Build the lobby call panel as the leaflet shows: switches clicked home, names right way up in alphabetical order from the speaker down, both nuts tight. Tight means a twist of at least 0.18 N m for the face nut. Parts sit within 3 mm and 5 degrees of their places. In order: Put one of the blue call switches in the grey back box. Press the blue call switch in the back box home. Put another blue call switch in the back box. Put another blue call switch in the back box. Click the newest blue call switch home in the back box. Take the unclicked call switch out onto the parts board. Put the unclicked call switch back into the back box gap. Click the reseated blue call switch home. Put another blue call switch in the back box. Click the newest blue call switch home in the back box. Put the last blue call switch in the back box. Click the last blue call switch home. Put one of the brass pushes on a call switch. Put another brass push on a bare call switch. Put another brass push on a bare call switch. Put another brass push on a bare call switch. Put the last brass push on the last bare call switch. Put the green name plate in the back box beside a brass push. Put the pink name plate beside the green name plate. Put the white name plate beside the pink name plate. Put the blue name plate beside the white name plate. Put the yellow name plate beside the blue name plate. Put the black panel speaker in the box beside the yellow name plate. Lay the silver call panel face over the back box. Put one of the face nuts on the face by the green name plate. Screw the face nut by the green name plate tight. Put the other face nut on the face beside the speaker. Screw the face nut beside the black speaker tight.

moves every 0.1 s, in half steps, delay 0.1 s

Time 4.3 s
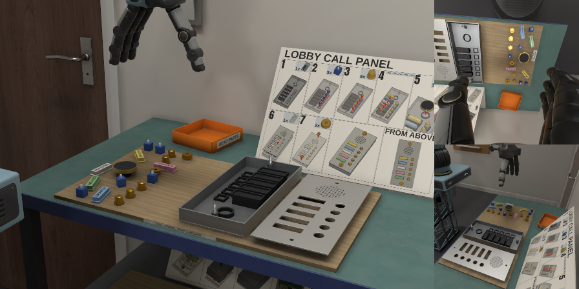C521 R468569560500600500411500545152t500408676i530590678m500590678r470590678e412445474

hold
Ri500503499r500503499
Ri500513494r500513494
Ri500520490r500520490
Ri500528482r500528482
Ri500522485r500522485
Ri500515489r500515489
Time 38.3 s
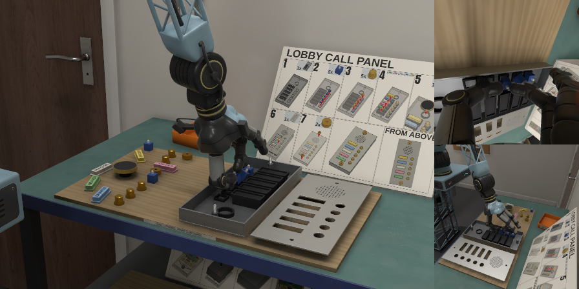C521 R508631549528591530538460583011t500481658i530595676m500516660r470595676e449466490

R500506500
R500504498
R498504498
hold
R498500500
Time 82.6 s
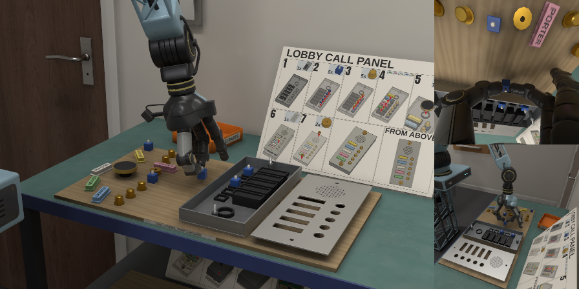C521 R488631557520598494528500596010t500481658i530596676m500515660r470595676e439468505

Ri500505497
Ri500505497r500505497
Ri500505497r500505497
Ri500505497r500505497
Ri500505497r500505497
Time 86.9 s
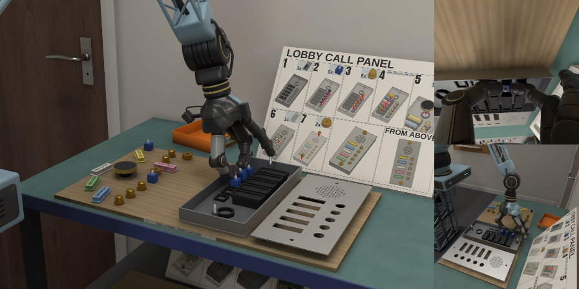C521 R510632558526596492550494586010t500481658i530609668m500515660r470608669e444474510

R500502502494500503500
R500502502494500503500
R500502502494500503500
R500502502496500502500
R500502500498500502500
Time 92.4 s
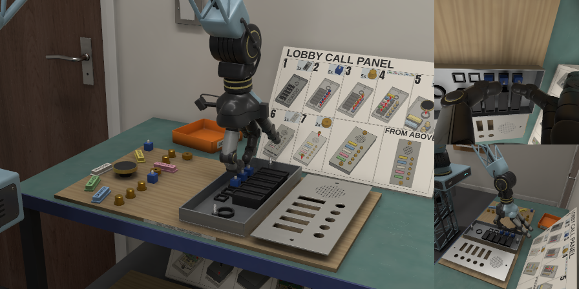C521 R513629558508599507546490588016t500479658i530622660m500519660r470624657e459474490

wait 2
Ri500503497
R500500500502500500500
R502500504510500497500
R505498509517500494500
R510496517521498493500i500503497
R515496526522498495500
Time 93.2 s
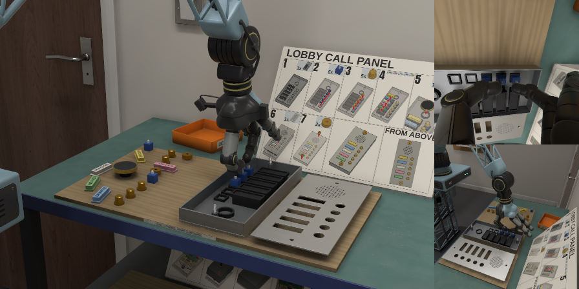C521 R513628559510598514545483587016t500479658i530621660m500519660r470625657e459474488

R515500526516500496500
R510504519510500497500i500503497
R503508512
R502510502502500500500
R502514500i500503497
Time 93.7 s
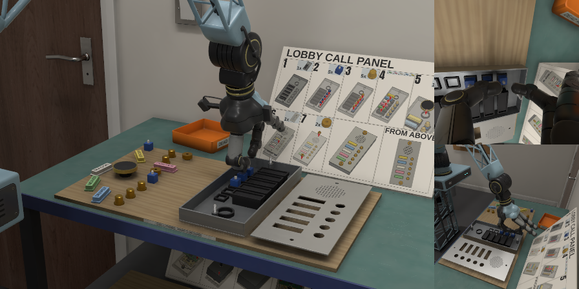C521 R516629565514596526544471585016t500479658i530619662m500519660r470625657e463475485

R500520500
R500522500t500498502i500506494
R500520500t500497503i500507494
R502520502t500496504
Rt500495505i500503497
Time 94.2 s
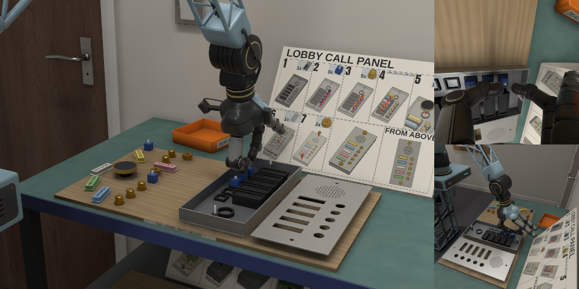C521 R516630564513596525544472585013t500482655i530618663m500519660r470625657e463476486

Rt500494505i500503497
Rt500493506
Ri500503497
R502512502t500492507i500505496
R500506500t500492507
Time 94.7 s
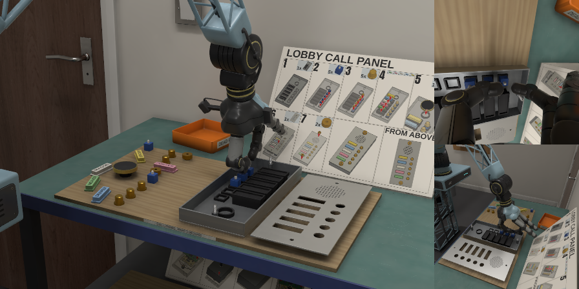C521 R516630564513596524544473585013t500482655i530621660m500519660r470625657e463476486

R494494499504494500500t500492506
R484482498502484500500i500501499
R459476493500462500500
R434478490498442500500t500501498
R414488486496422500500t500504496
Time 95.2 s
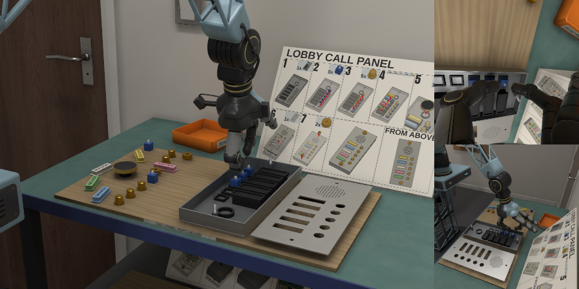C521 R512626564509596526531473591021t500474662i530625657m500519660r470625657e463474481

R396498486494408501500t500505496
R387500485492402501500
R386500487492400501500
R390504487492402499500e528522485
R396510486494410497500e524522497
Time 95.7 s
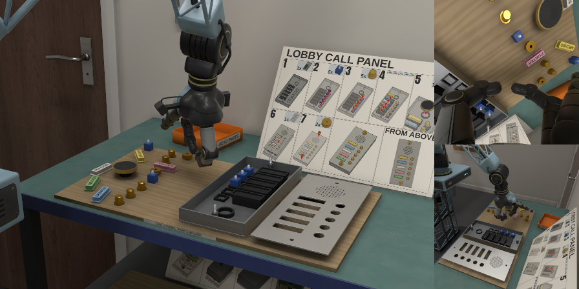C521 R484625561490598520452478585017t500479658i530625657m500519660r470625657e469475469

R414514490496426498500e517520510
R437520493496444500500e514520516
R463520496498468500500e512516515
R482514498498486500500e509510509
R494506499
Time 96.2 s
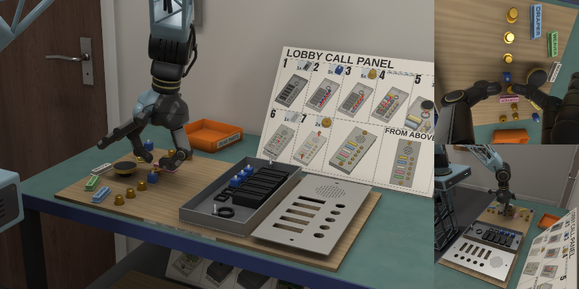C521 R464629559484598508411482542017t500479658i530625657m500519660r470625657e473480471

hold
hold
R500500500
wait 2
R498504502
R498508502
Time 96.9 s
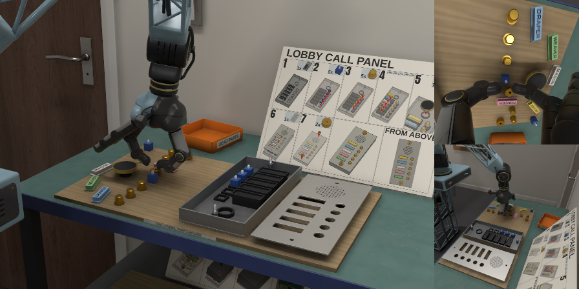C521 R463629559484598507410483541017t500479658i530625657m500519660r470625657e474481471

R498514504
R498518502
R498520502
R498520500
R498514500
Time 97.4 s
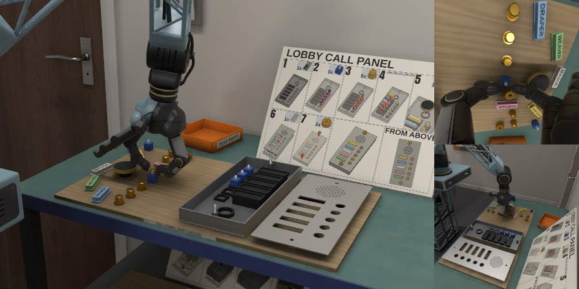C521 R462633560484598507410482541017t500479658i530625657m500519660r470625657e475483474

R498508500
R500504500
hold
hold
hold
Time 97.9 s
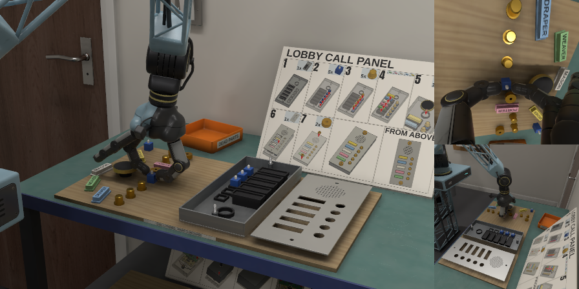C521 R462636560484598507410482541017t500479658i530625657m500519660r470625657e475484475

Rt500502500m500496500
Rt500504500m500494500
hold
Rt500500499m500498498r500499501
Rt500502498i500496503m500494496r500495504
Rt500504496i500493506m500491494r500493506
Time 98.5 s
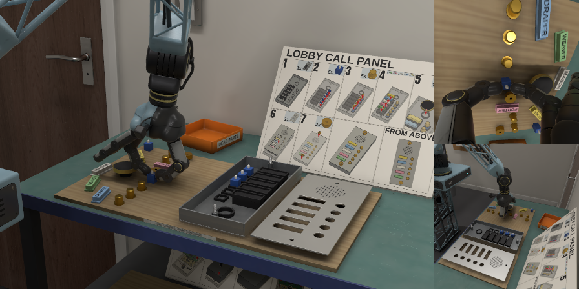C521 R462636560484598507410483541013t500480659i530625657m500517661r470625657e475484475

R500496500t500505497i500493506m500491495r500493506
R500490500t500506497i500492506m500491496r500492506
R506478497500508500500i500492506r500492506
R517462492500520502500i500492506r500492506
R535452486498538504500i500492505r500492505
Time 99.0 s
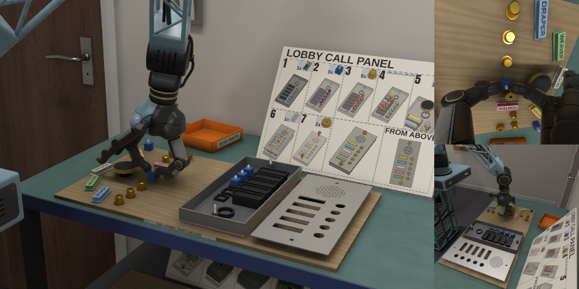C521 R462634560484598507411483542012t500480658i530616664m500515659r470616664e474482474

R554450478499558506500i500492505r500492505
R571460472499574508500i500492505r500492505
R581472466501586510500i500492505r500492505
R586486464501592510500e483478462
R586496464503594508500e483480472
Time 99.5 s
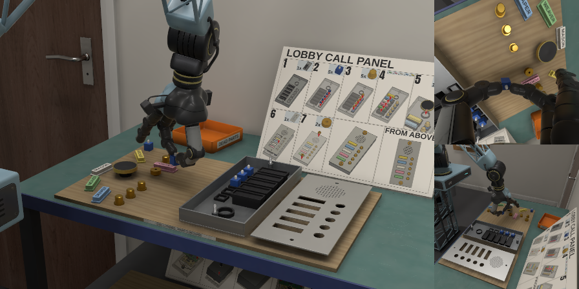C521 R476623554485598515444479580012t500480658i530604672m500515660r470604672e468473463

R584506464505592507500
R579516467507588505500
R567524472506574503500
R550532478504556502500
R531532486502536500500
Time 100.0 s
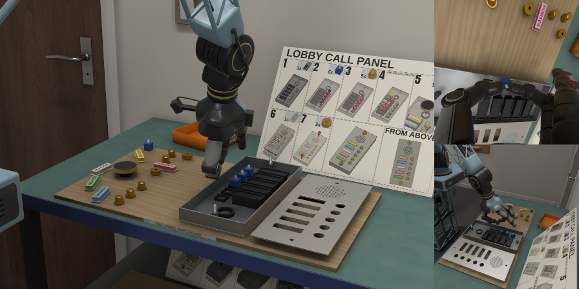C521 R499624544496596528526474593011t500481658i530599675m500515660r470599675e465470459

R515522494502518500500
R504512498
R500504498500500498500
R498502500
hold
